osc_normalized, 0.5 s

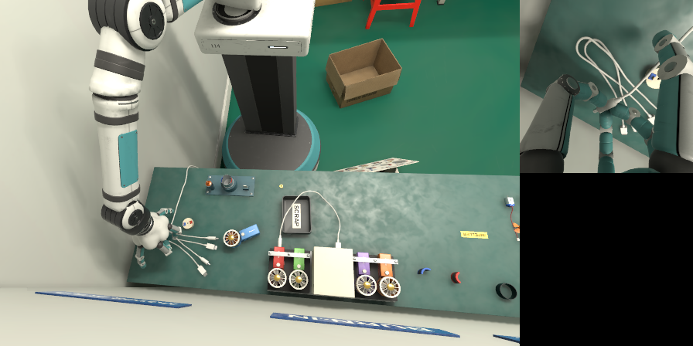R 708 -163 853, 11 -2 -99, 17 99 0, 10, tips 0 -12 132, 89 -29 145, 8 11 132, -8 10 132, -89 -29 145. Base. Camera 775 255 1681, -36 -18 -92, -16 98 -13

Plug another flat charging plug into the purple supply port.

[0.159, -0.020, -0.278, 0.018, 0.156, -0.007, 1.00, 0.000, 0.006, -0.004, 0.000, 0.000, 0.000, 0.009, -0.004, 0.000, 0.000, 0.000, 0.000, 0.000, 0.000, 0.000, 0.000, 0.000, 0.000]
